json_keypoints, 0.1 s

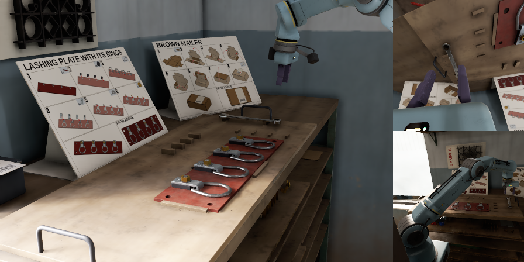R 578 -459 984, 13 -2 -99, 8 100 -1, 45. Base. Camera 256 816 1187, 41 -87 -26, -91 -42 -2
{"arm": {"points": [561.9, -456.6, 1102.5, 575.1, -491.4, 983.9, 580.3, -426.3, 983.3]}, "base": [0.0, 0.0, 0.000]}

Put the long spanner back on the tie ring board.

{"done": true}
